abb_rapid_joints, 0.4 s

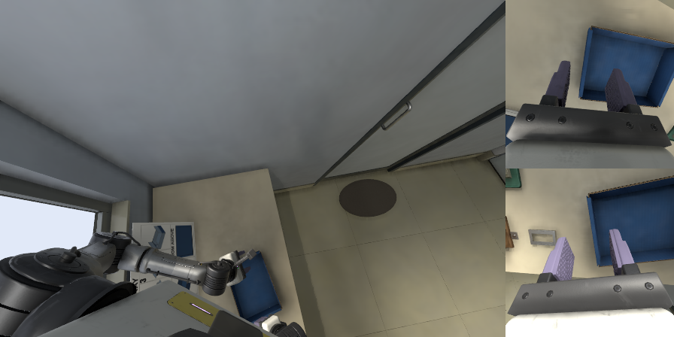R joints -41 33 -42 122 18 -70 90, -39 -126 183, -31 30 -90, 70 71 -1, 50. L joints -5 31 -79 117 -15 -64 -140, 130 31 183, 31 -31 -90, -71 -71 0, 50. Torso joints 634. Base. Head 23 69. Camera 211 22 997, 33 14 -93, 39 -92 0
T_ROB_R: MoveAbsJ [-41.3,33.2,-42.3,121.8,18.5,-69.8,89.8], vmax, fine, tool0;
T_ROB_R: g_MoveTo 50.2;
T_ROB_L: MoveAbsJ [-4.6,31.1,-78.5,116.6,-15.2,-64.3,-140.4], vmax, fine, tool0;
T_ROB_L: g_MoveTo 49.8;
Set_torso [633.9];
Set_base [0.0,0.0,0.0];
Set_head [23.2,68.8];

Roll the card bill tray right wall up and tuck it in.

T_ROB_R: MoveAbsJ [-41.6,33.5,-42.0,123.0,18.5,-70.6,90.1], vmax, fine, tool0;
T_ROB_L: MoveAbsJ [-4.6,31.4,-78.6,118.0,-15.1,-65.3,-140.6], vmax, fine, tool0;
Set_base [-0.1,-0.1,0.0];
